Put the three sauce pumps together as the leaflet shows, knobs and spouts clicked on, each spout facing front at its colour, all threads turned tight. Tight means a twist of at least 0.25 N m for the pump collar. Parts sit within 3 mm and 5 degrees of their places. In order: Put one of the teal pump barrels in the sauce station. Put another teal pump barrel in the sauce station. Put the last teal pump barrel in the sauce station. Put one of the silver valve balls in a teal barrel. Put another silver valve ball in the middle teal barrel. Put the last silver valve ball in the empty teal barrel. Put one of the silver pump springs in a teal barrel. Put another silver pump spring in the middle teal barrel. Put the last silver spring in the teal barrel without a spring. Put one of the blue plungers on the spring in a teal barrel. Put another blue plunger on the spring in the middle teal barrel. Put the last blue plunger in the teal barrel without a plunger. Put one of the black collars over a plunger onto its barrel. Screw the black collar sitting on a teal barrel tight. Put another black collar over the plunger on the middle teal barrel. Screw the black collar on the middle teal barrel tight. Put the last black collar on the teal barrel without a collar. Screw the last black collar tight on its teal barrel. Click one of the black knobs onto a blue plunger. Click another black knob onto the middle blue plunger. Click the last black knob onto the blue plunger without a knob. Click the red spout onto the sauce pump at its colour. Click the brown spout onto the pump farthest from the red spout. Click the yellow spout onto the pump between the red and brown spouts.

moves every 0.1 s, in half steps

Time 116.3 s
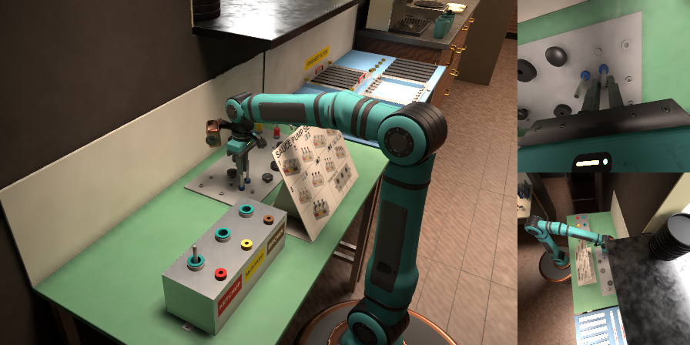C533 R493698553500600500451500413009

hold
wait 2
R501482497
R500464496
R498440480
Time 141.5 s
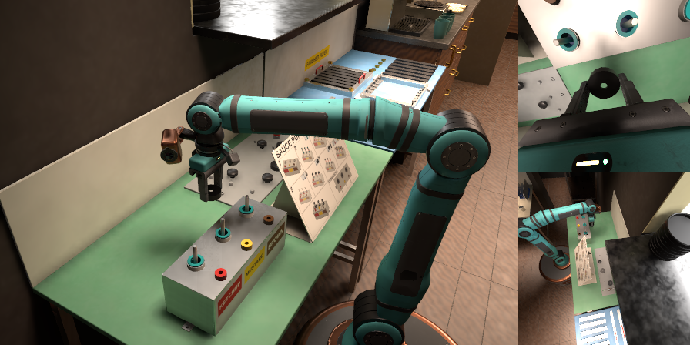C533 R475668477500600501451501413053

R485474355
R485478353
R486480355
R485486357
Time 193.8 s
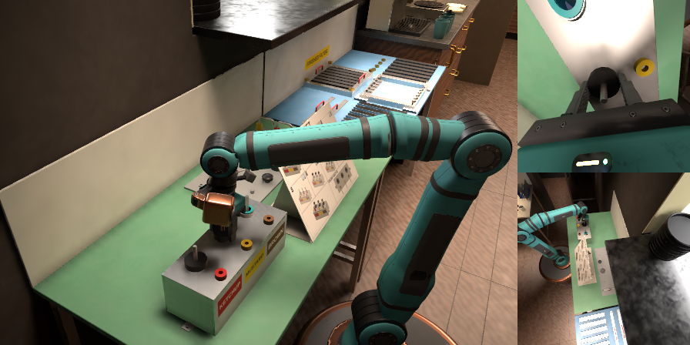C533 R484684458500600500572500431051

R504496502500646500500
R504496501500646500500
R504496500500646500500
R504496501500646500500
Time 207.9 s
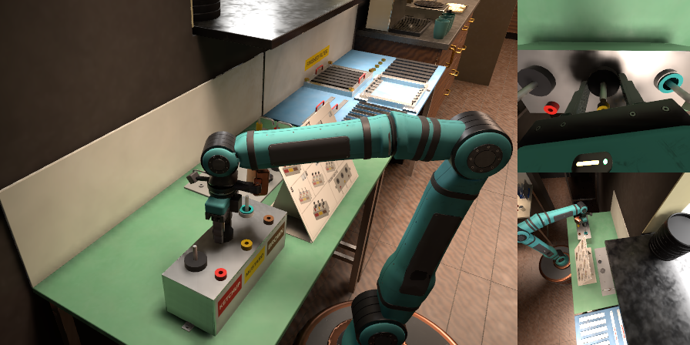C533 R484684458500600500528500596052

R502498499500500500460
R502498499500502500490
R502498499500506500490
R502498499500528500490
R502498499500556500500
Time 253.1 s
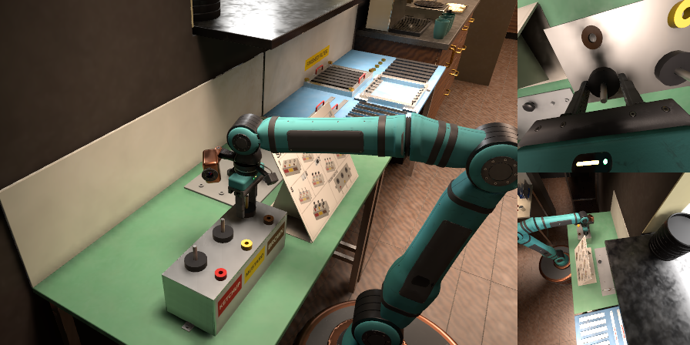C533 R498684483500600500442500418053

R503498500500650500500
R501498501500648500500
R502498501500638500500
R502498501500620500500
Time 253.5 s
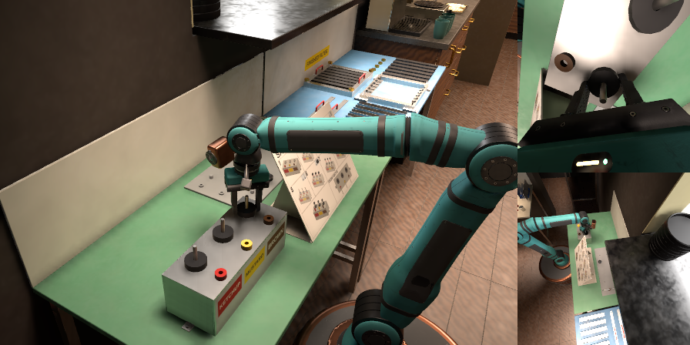C533 R498684483500600499401500487053

R502496500502590500500
R502496500502554500500
hold
hold
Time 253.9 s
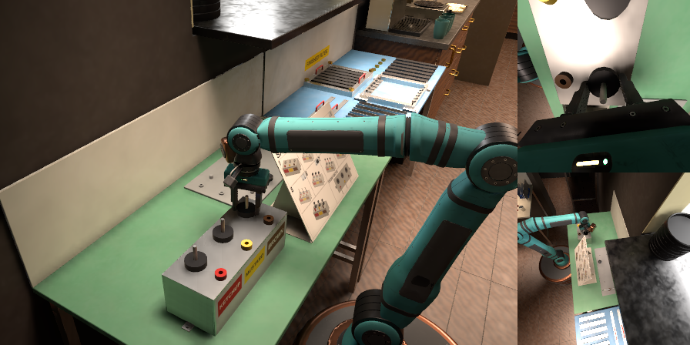C533 R498684483500600500403500526053

hold
hold
R502496501500500500511
hold
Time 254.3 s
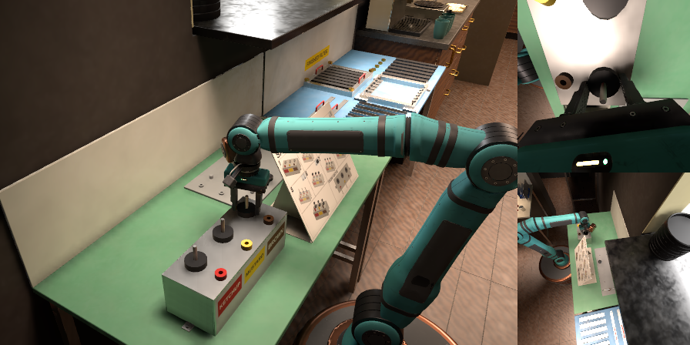C533 R498684483500600500404500527054

hold
hold
R502500499500496500500
R502500499500472500500
R502498499500442500500
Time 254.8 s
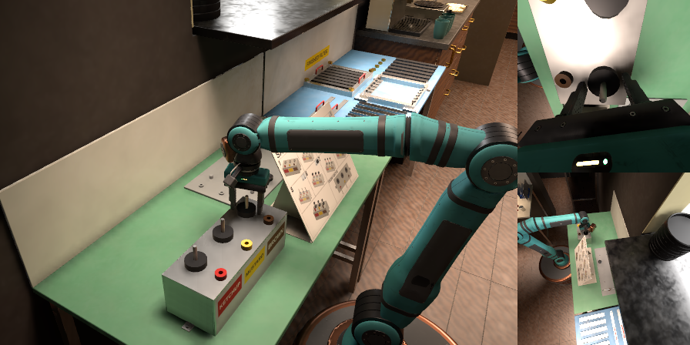C533 R498684483500600500403500523063

R501498498500406500500
R502498498500378500500
R502498498500362502500
R502498500500356502500
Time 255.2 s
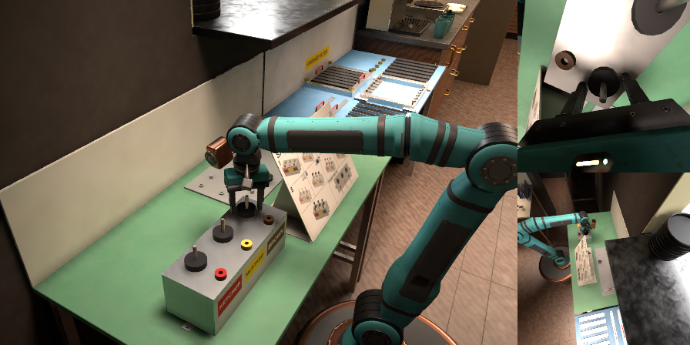C533 R498684483500600500407500464063

R502498501499354502500
R502498501500352500500
R501498499500352500500
R502498499500352500500
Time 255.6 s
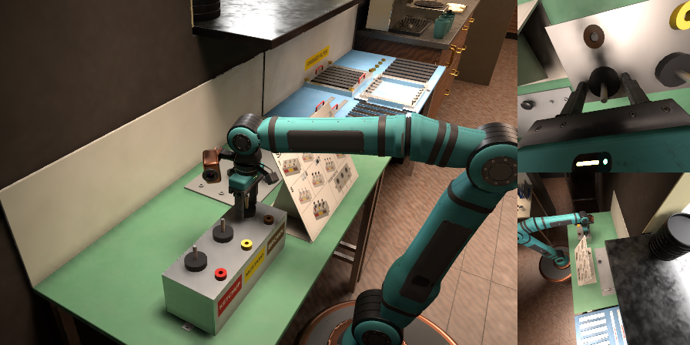C533 R498684483500600500453500412063

R502498499500352500500
R502498500498352500500
R502498500498352500500
R502498499498354500500
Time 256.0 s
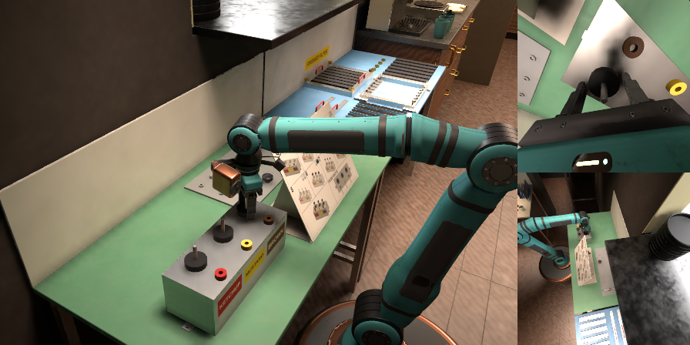C533 R498684483500600500534500406063

R501498498500370500500
R501498498500392500500
R502498499500430500500
R502498499500462500500
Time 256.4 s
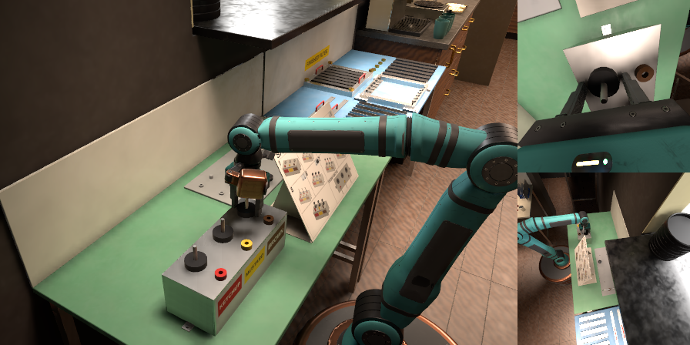C533 R498684483499600500589500454063

hold
R502498499502496499460
R502498499500500500460
R502498499500500500460
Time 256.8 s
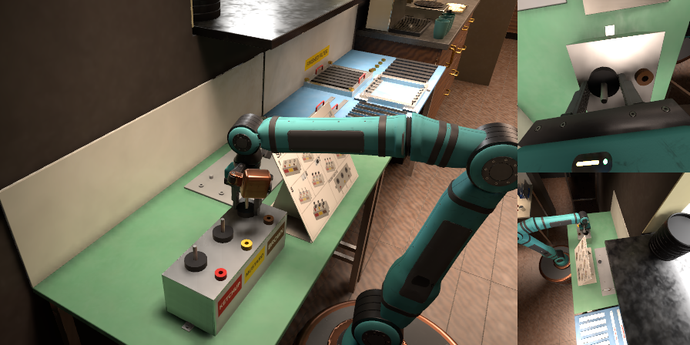C533 R498684483500600500592500460051

R502498499500500500490
R502498499500504500490
R502498499500524500490
R502498499500550500500
R502498499500582500500
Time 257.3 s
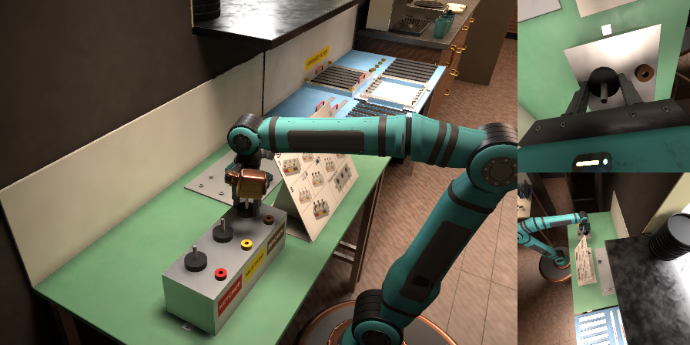C533 R498684483500600500584500446051

R502498499500606500500
R503498500500620500500
R503498500500626500500
R503498500500630500500
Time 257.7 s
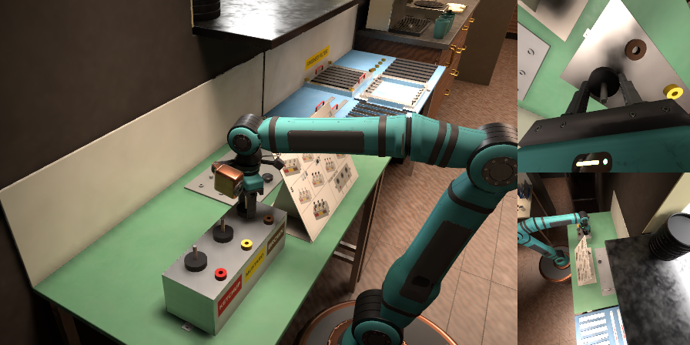C533 R498684483500600500533500406051

R502498501500630500500
R502498500500630500500
R502498500500630500500
R502498500498630500500
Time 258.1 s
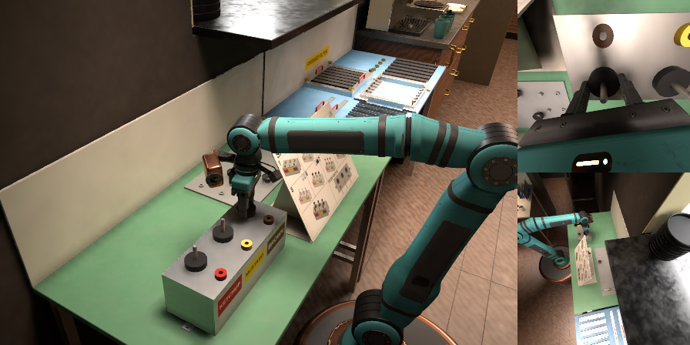C533 R498684483500600500461500408051

R502496499498630501500
R503496501500630500500
R503496500500626500500
R503496500499612501500
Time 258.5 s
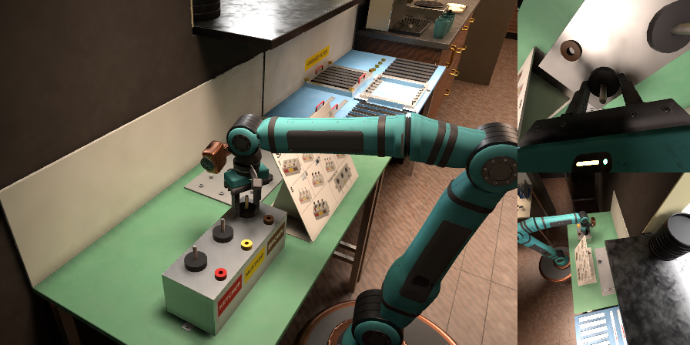C533 R498684483500600500410500456051

R502496501499596502500
R502496501499582502500
R502496501499572502500
R502496500500560502500
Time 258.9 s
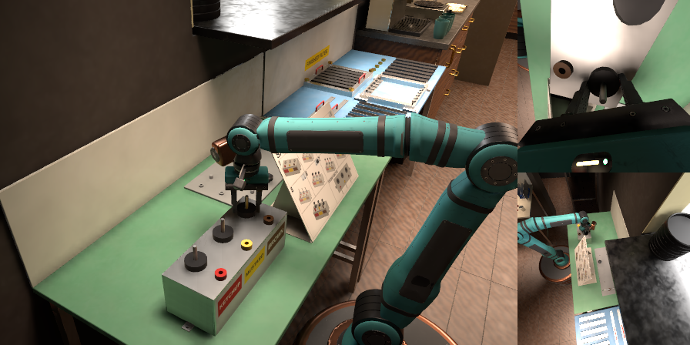C533 R498684483500600500400500500051

R502496500500552502500
R502496500500542502500
R502496500500536502500
hold
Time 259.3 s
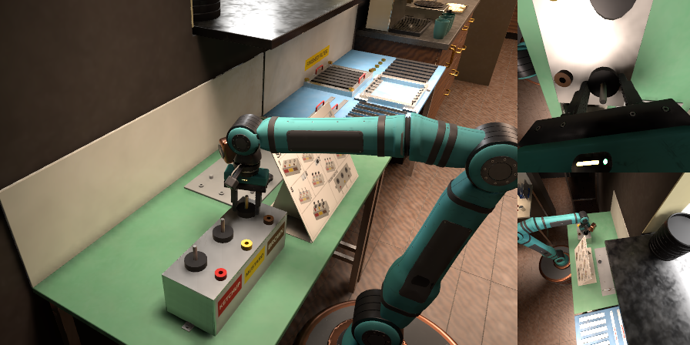C533 R498684483500600500402500522051

hold
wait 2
R502496501500506500500
hold
hold
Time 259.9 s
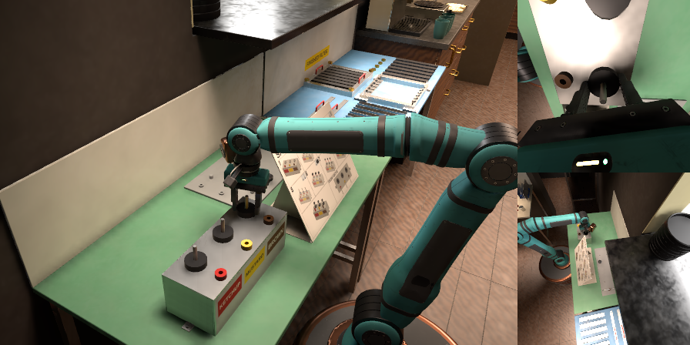C533 R498684483500600500403500525051

hold
R502496501500504500514
hold
hold
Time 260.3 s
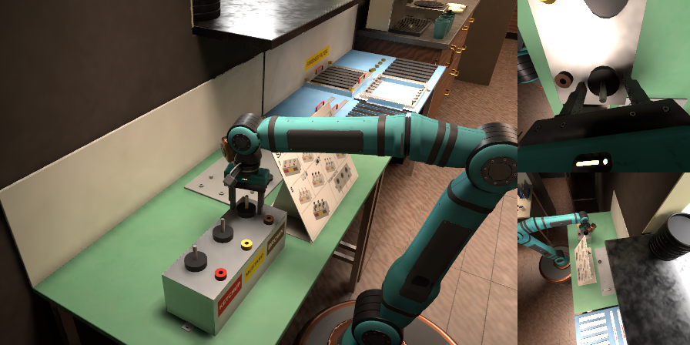C533 R498684483500600500403500526065

hold
R501490498
R501474498
R501456502
R497442511500496500500
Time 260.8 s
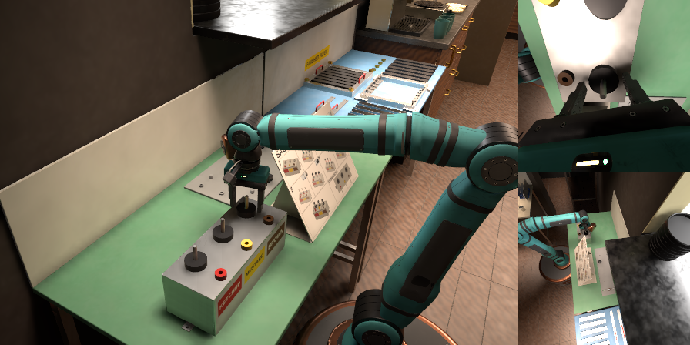C533 R498681483500600500404500527065

R488436530501488502500
R475440559502476499500
R464452586502466499492
R460468611502458500500
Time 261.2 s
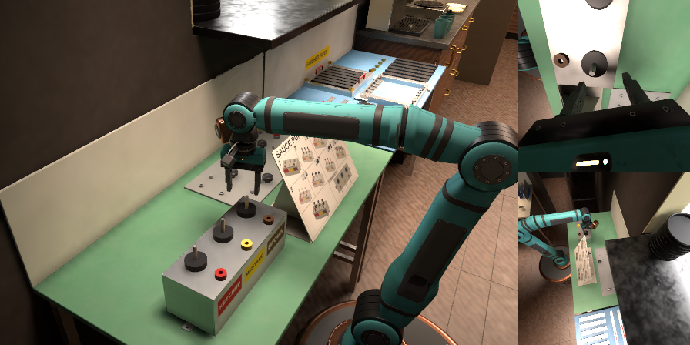C533 R495672491500600500401500516057

R461486625502454500500
R467502635502452500500
R472518640502450500500
R478530641500452500500
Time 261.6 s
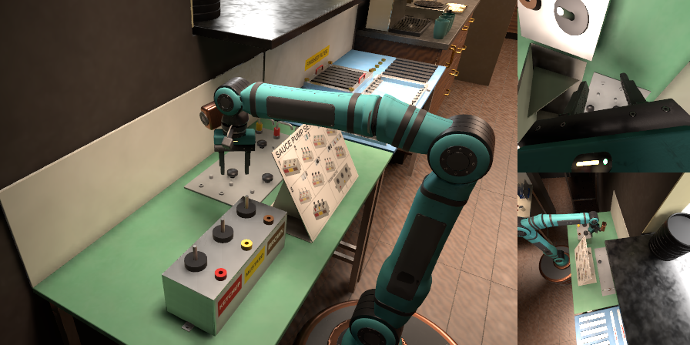C533 R489671511500600501400500490057

R484538641500452500500
R486544640502454502500
R489550637501454502500
R492556636502456501500
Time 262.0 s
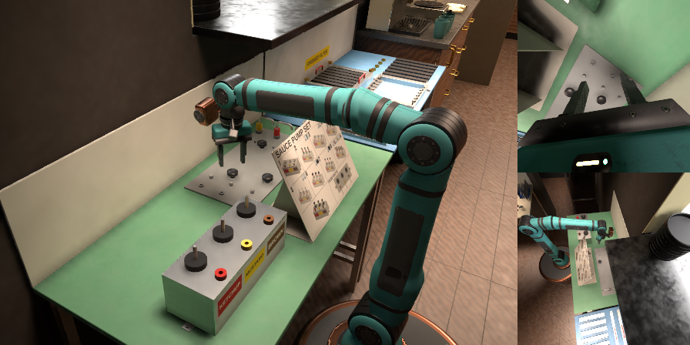C533 R486678534500600500407500464057

R494560633502456501500
R496566633500458500500
R496570625500458500500
R498572618500462500500
